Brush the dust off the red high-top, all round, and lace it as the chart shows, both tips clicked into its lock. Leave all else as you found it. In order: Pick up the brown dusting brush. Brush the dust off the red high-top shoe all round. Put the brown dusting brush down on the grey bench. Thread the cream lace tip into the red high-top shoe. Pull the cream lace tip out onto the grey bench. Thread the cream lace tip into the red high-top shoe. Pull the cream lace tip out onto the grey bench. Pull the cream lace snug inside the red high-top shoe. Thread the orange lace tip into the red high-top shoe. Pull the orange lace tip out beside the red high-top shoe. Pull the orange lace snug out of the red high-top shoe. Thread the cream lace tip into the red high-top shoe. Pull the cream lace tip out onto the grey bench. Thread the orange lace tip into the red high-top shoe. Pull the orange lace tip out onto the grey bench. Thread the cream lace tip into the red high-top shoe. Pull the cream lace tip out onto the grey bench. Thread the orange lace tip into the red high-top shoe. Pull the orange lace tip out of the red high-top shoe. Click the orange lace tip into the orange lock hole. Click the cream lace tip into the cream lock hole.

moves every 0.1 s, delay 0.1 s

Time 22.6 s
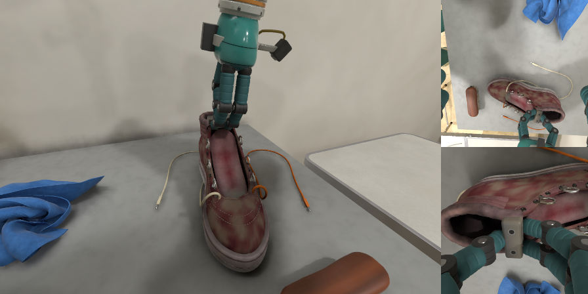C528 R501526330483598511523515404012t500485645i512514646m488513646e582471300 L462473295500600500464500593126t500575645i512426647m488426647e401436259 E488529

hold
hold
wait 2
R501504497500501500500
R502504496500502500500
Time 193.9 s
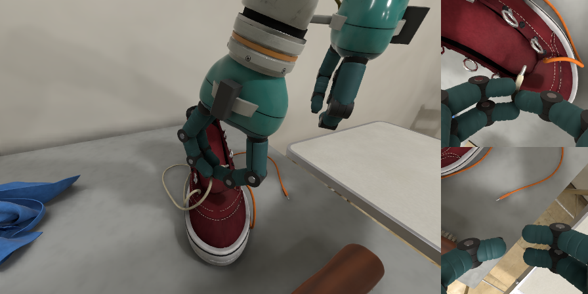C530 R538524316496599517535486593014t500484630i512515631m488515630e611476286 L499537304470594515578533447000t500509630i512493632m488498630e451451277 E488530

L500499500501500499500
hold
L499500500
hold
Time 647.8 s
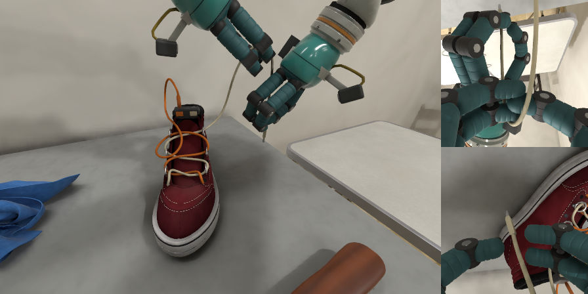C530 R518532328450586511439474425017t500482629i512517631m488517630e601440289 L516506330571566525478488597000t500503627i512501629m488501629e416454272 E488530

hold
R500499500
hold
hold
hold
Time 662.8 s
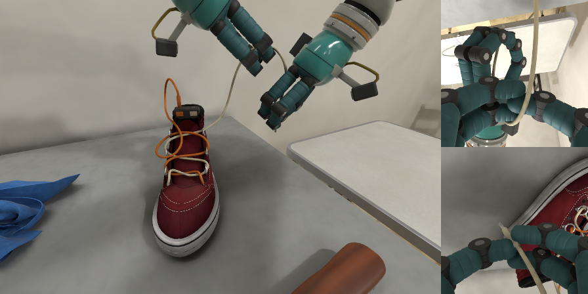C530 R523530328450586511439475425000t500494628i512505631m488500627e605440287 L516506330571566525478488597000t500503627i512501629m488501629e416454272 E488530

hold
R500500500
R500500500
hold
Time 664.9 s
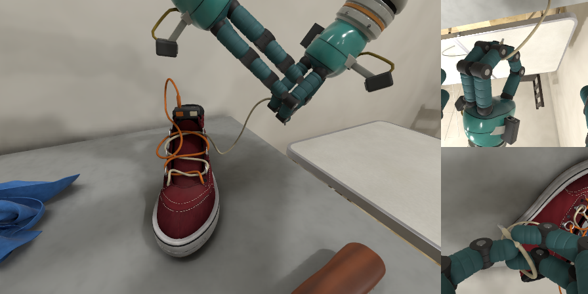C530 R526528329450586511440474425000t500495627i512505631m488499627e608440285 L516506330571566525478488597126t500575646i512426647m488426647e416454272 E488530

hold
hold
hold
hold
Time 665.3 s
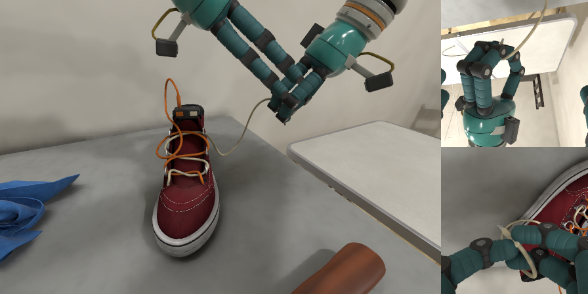C530 R526528329450586511440474425000t500495627i512505631m488499627e608440285 L516506330571566525478488597126t500575646i512426647m488426647e416454272 E488530

hold
Re505506499
Re508513499
R501500500500501500500e510516498
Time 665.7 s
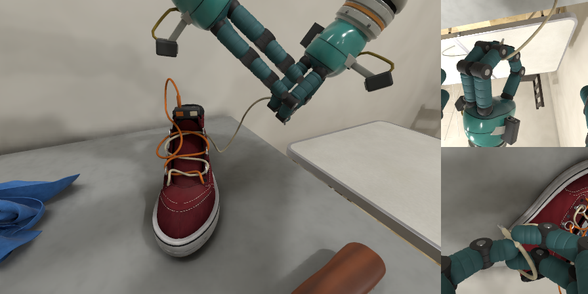C530 R526528328450586511440474424000t500495627i512505631m488499627e608440285 L516506330571566525478488597126t500575646i512426647m488426647e416454272 E488530

Re509516498
R500500500e508517498
Re508518498
Re507516498
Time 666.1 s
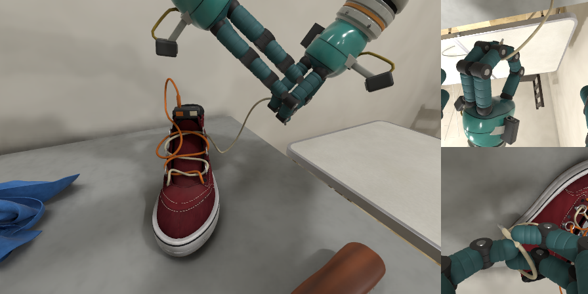C530 R526528328450586511439475425000t500495627i512505631m488499627e612448284 L516506330571566525478488597126t500575646i512426647m488426647e416454272 E488530

hold
hold
hold
R500500500
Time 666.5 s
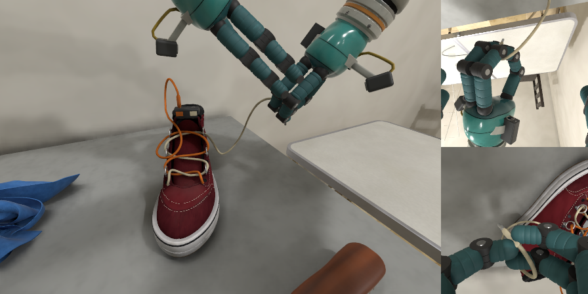C530 R526528329450586511439475425000t500495627i512505631m488499627e614452284 L516506330571566525478488597126t500575646i512426647m488426647e416454272 E488530

hold
hold
hold
hold
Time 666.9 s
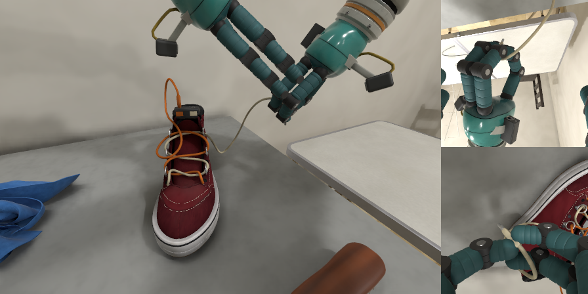C530 R526528329450586511439474425000t500495627i512505631m488499627e614452284 L516506330571566525478488597126t500575646i512426647m488426647e416454272 E488530

hold
L498498499500500504500t500493500i500507500m500507500
L495495498499500509500t500488500i500512500m500512500
L493490497498500516500t500489499m500511499e516467500
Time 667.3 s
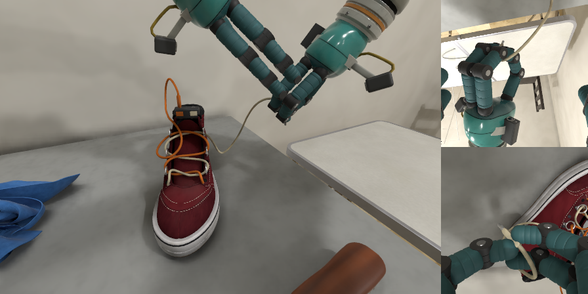C530 R526528329450586511439474425000t500495627i512505631m488499627e614452283 L516506329568569524478487597123t500571646i512431647m488431647e416453272 E488530

L489488496498500521500t500491499i500510499m500511499e521461499
L482484495499500519500t500493500i500510500m500511500e513464495
L473483493498500515500t500494500i500511499m500513500e499473491
L462481491499500508500t500495500i500511500m500513500e481482486
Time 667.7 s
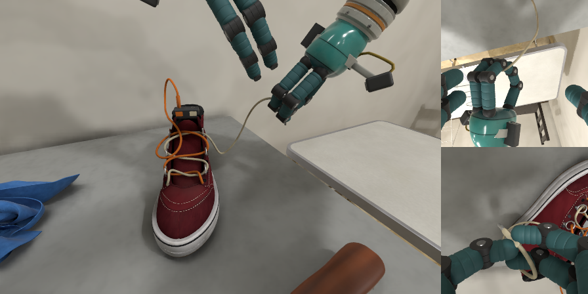C530 R526528329450586511439474425000t500495627i512505631m488499627e614452284 L509501328548584523482484597096t500559646i512444647m488445646e422439271 E488530

R498498501500501500500 L455478490t500494500i500511498m500512495e467487480
R490494503498508503500 L451478490t500493500i500512493m500509494e461491476
R481489505496517506500 L453481490499500499500t500491500i500506497m500506493e463495476
R473484508494524510500 L459491491499496496500t500491497i500504494
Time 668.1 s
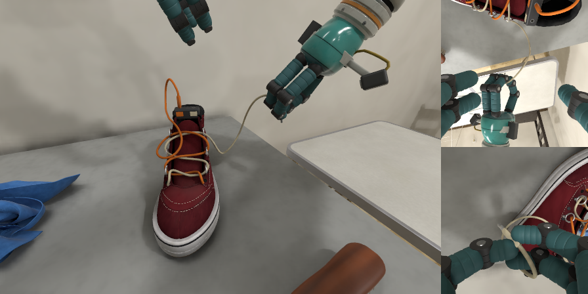C530 R523527330449585514434471431000t500495627i512505631m488499627e613451284 L490492323545587523482484597074t500551646i512460643m488460642e410432263 E488530

R468480510493528512500 L466502493499493493500t500491493
R465480510491530514500 L468513495499490489500t500497498i500502499m500501499
R460479510491531515500e483504512 L467525497499485482500t500492502i500507498m500506499
R458480508491528515500e483517514 L467532497498482479500t500498498i500500499m500499500
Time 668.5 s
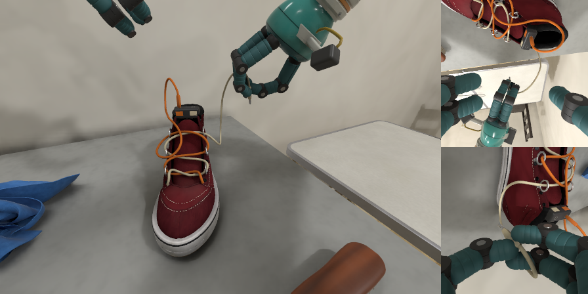C530 R509518334443577527419452466000t500495627i512505631m488499627e608448287 L475494321553580528469488594063t500542642i512462640m488463638e395435253 E488530

R460487504494518510500e480520515 L473528497498485482500t500496498i500501499m500501500
R465495501497509505500e477514515 L483519498499490487500t500503497i500497500m500497500
R469499499e476507513 L493508500t500502497m500498500
R475504498e479506510 Lt500501497
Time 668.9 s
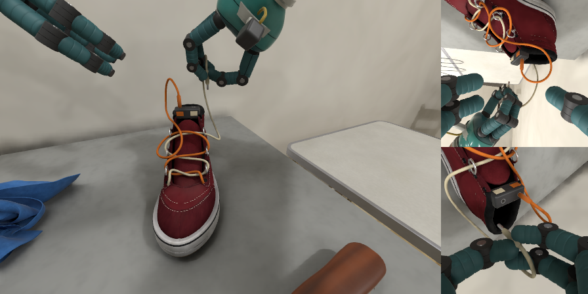C530 R493514335441573535420441488000t500495627i512506631m488498627e599455294 L465504320564567538449500586059t500539640i512463638m488463638e382446243 E488530

R485507499 L500499501500500500500
R494511499 L500501500
R498511499
R500506500
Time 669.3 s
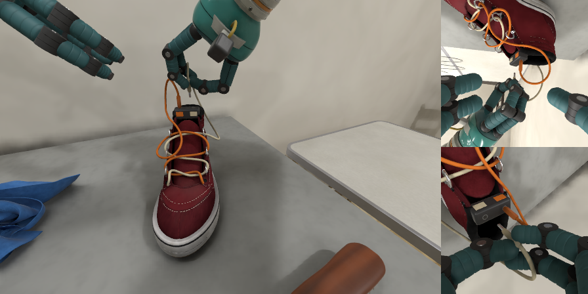C530 R487517335441573535420441488000t500495627i512506631m488498627e593458297 L465504320564567538449500586060t500539638i512463638m488462638e382447242 E488530

R500503500
hold
R500500500
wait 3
R501501500
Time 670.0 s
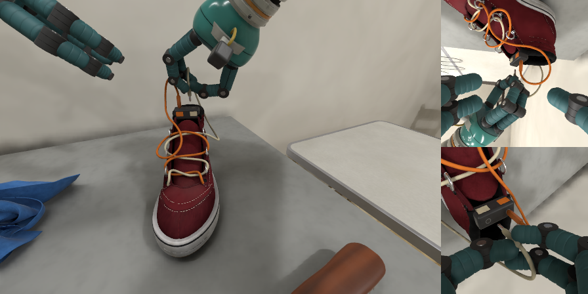C530 R487518335441573535420441488000t500495627i512506631m488498627e592459297 L465504320564567538449500586060t500539638i512463638m488462638e382447242 E488530

R501502501
R502504501
R502505501
R502505501
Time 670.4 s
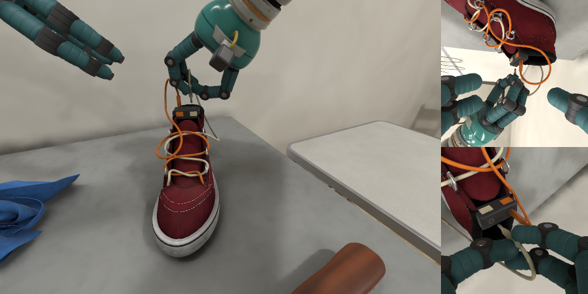C530 R487520335441573535420441488000t500495627i512506631m488498627e593459297 L465504320564567538449500586060t500539638i512463638m488462638e382447242 E488530

R501503501
hold
hold
R500501500
hold
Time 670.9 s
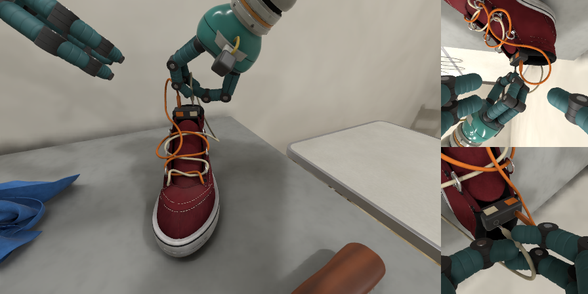C530 R488521336441573535420441488000t500495627i512506631m488498627e593460297 L465504320564567538449500586060t500539638i512463638m488462638e382447242 E488530

R501502499
R501503499
R500505500
R500505500
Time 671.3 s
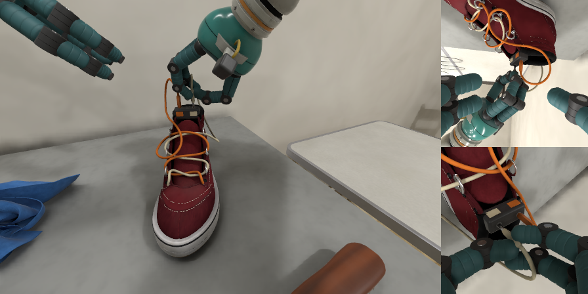C530 R488521335441572535421440488000t500495627i512506631m488498627e593461297 L465504320564567538449500586060t500539638i512463638m488462638e382447242 E488530

R500505500
R500505500500500500500
hold
hold
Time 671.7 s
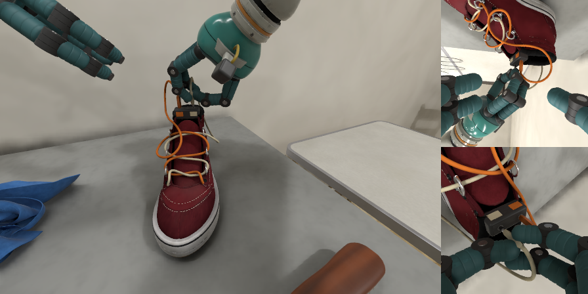C530 R488523336440572535421440488000t500496626i512506632m488498626e593462297 L465504320564567538449500586060t500539638i512463638m488462638e382447242 E488530

hold
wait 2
R501504500
R501506500
R502508500
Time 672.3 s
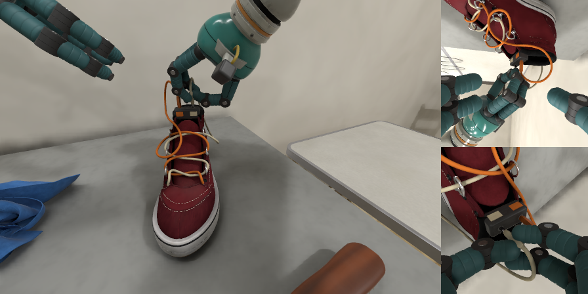C530 R488523336440572535421440488000t500496626i512506632m488498626e593462297 L465504320564567538449500586060t500539638i512463638m488462638e382447242 E488530

R502508500
R502507500
hold
hold
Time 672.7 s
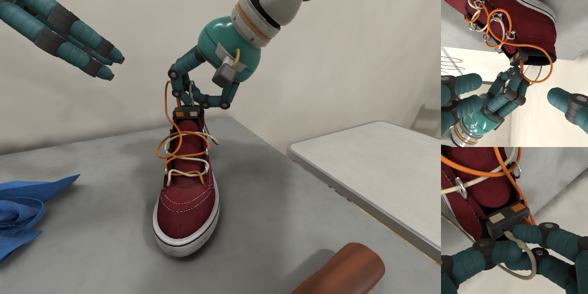C530 R488524336440572535421440488000t500498625i512507632m488498626e593462297 L465504320564567538449500586060t500539638i512463638m488462638e382447242 E488530

hold
R502508501
R503510501
Rt500509495i500482488m500493497
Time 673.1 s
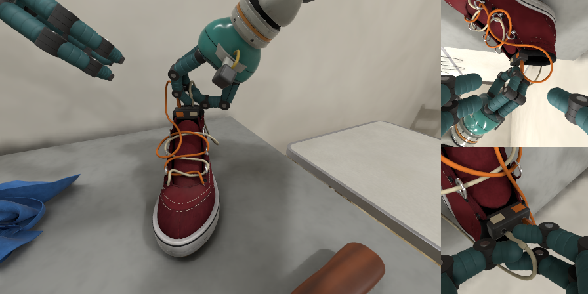C530 R488524336440572535421440488000t500499624i512507633m488499626e593463297 L465504320564567538449500586060t500539638i512463638m488462638e382447242 E488530

hold
hold
R504509501
R505510501
hold
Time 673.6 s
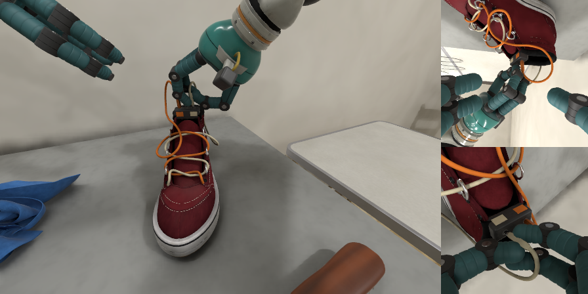C530 R488524336440572535421440488000t500500623i512507633m488499626e593463297 L465504320564567538449500586060t500539638i512463638m488462638e382447242 E488530

hold
hold
R505510501
R506511502
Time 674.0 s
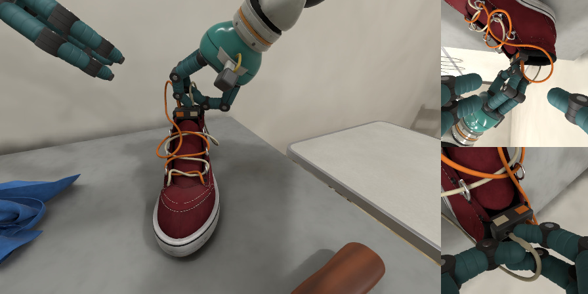C530 R488525336439572535421439488000t500500623i512507633m488499626e594463297 L465504320564567538449500586060t500539638i512463638m488462638e382447242 E488530

R506512502
hold
hold
R505510502
R505509502
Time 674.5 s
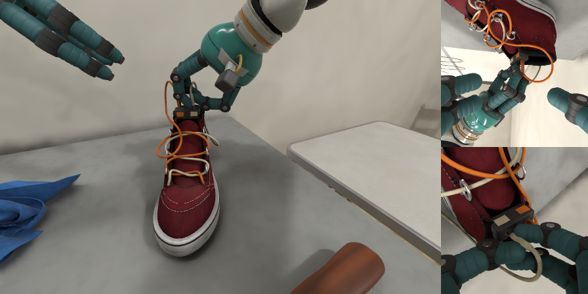C530 R488525336439571535422439488000t500500623i512508633m488499626e594464297 L465504320564567538449500586060t500539638i512463638m488462638e382447242 E488530

R504506502
R504503501
R504499501
R504494501
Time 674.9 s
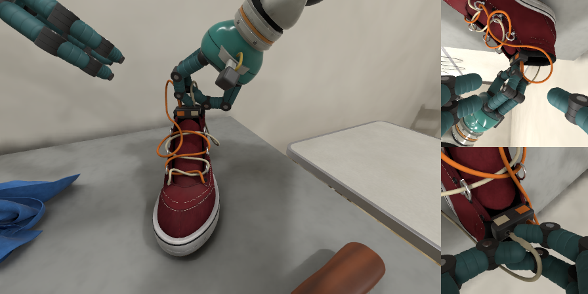C530 R489524336440572535421440488000t500500623i512508634m488498626e594463297 L465504320564567538449500586060t500539638i512463638m488462638e382447242 E488530

R503490501
R503488501t500508496i500480486m500492496
R501491500
R500494500
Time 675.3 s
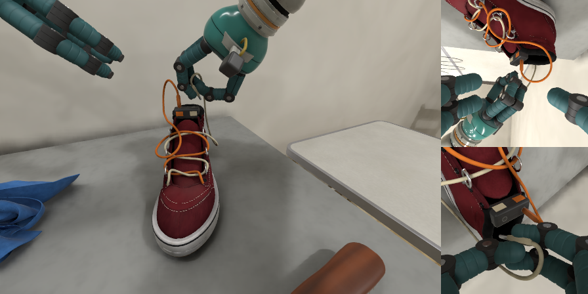C530 R490520336440572535421440488000t500500623i512505634m488498626e595460296 L465504320564567538449500586060t500539638i512463638m488462638e381447242 E488530

hold
hold
hold
hold
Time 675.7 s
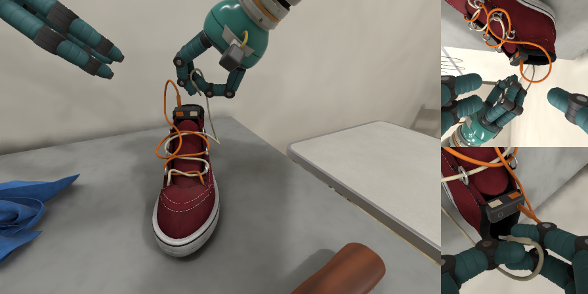C530 R490519336440572535421440488000t500500623i512505634m488498627e595459296 L465504320564567538449500586060t500539638i512463638m488462638e382447242 E488530

hold
R500502500
hold
hold
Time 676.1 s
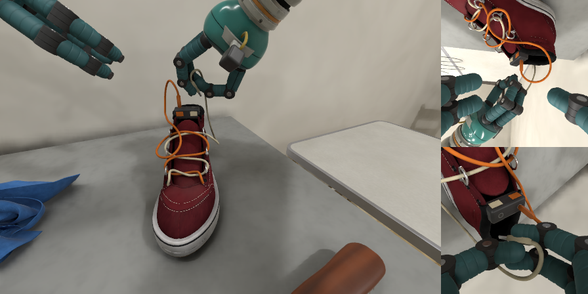C530 R490519336440572535421440488000t500500623i512505634m488498627e595459296 L465504320564567538449500586060t500539638i512463638m488462638e382447242 E488530

R500501500
hold
hold
hold
R503497500 Lt500498497i500504494m500504494
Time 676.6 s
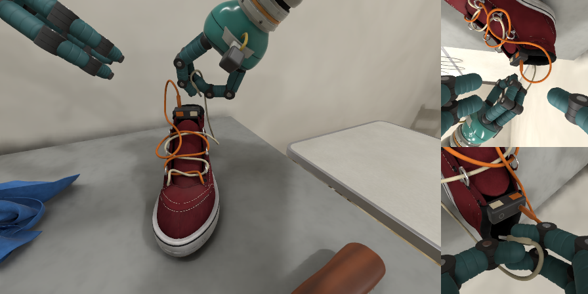C530 R490520336440572535421440488000t500500623i512505634m488498627e595460296 L465504320564567538449500586060t500539638i512463638m488462638e382447242 E488530

R507494499e506492497 Lt500488491i500512492m500512492
R513488499e511488494 Lt500488493m500512494
R517484499500499499500e515486492 Lt500491495i500510497m500511497
R520478497503496496500e516481489 Lm500506499
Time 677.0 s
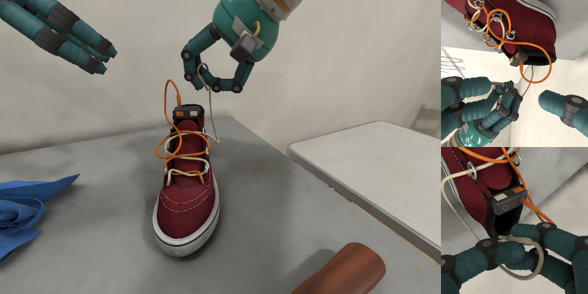C530 R494516336441572535421440488000t500500623i512505634m488498627e598457295 L465504320564567538449500586038t500529630i512473631m488473631e382447242 E488530

R524475495506492492500 Lt500498500
R528468494510486486500 Lt500498500
R532466492512481480500 L501500499500501500500t500496500
R534462491513479478500 L507492499502505500500t500497500
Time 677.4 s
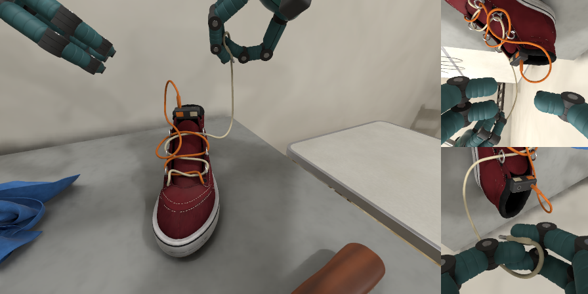C530 R505504334447577535416456469000t500500623i512505634m488498627e605447289 L465504320564567537450500586031t500525629i512478631m488477630e382447242 E488530

R534461491512477478500 L514482498504511501500
R534461491511476478500 L524473498506517502500e509497513
R533462492509477478500 L533470499507520503500e515496519
R529467493507480481500 L543480504506515502500e522497527
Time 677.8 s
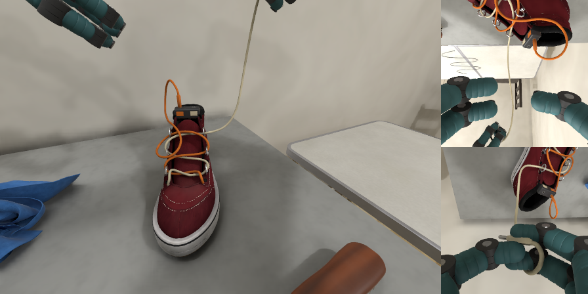C530 R520487330461586534424490436000t500500623i512505634m488498627e611436281 L473495319569566529467493594028t500523629i512478631m488478630e383447245 E488530

R523471496505485486500 L549493509503508500500e528497530
R516481498502492492500 L552507511e534500533
R509484500501497497500 L552508513501501500500e536498531
R506491501 L542508510
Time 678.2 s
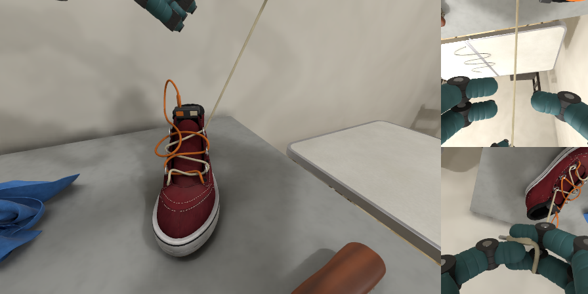C530 R529477328470589533436506423000t500500623i512504634m488498627e614432276 L491493322571566524478489597028t500523629i512478631m488478630e395446257 E488530

R504495500 L529507507
R502495500 L514501504
L504501501
L500501500
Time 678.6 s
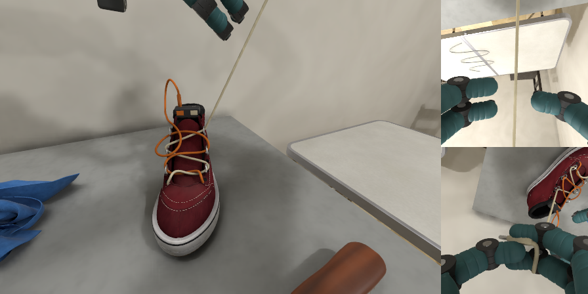C530 R530474328470590533436507423000t500500623i512504634m488498627e614431275 L505495325571566524478488597028t500523629i512478631m488478630e405446265 E488530

hold
hold
hold
hold
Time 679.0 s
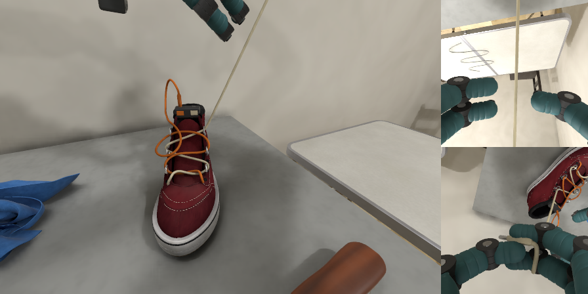C530 R530474328470590533436507423000t500500623i512504634m488498627e614431275 L505495325571566524478488597028t500523629i512478631m488478630e405446265 E488530

R500499500
hold
hold
hold
hold
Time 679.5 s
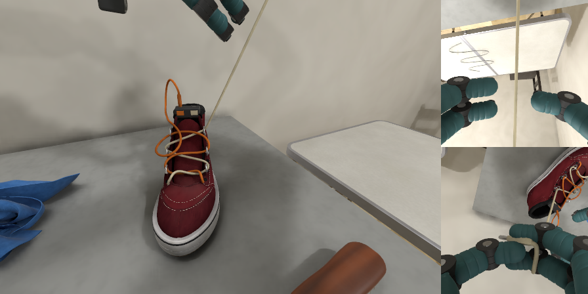C530 R530474328470590533436507423000t500500623i512504634m488498627e614431275 L505495325571566524478488597028t500523629i512478631m488478630e405446265 E488530

hold
hold
hold
hold
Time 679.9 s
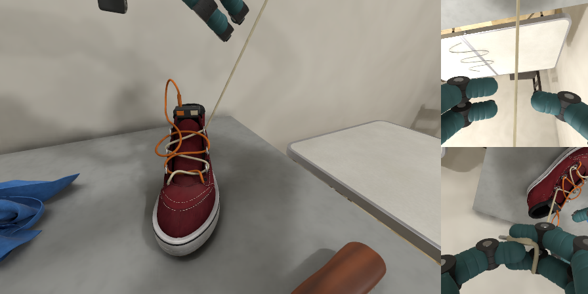C530 R530474328470590533436507423000t500500623i512504634m488498627e614431276 L505495325571566524478488597028t500523629i512478631m488478630e405446265 E488530

hold
hold
hold
hold
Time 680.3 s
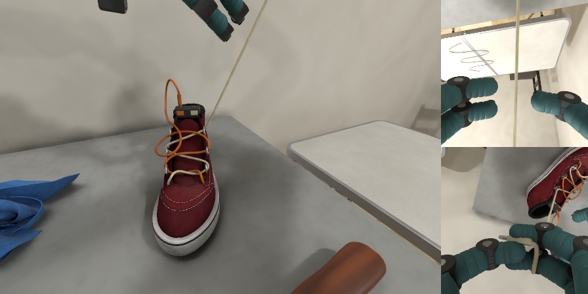C530 R530474328470590533436507423000t500500623i512504634m488498627e614431276 L505495325571566524478488597028t500523629i512478631m488478630e405446265 E488530

hold
hold
hold
hold
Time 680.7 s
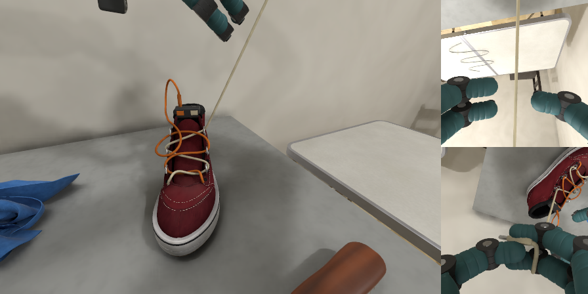C530 R530474328470590533436507423000t500500623i512504634m488498627e614431276 L505495325571566524478488597028t500523629i512478631m488478630e405446265 E488530

hold
hold
hold
hold
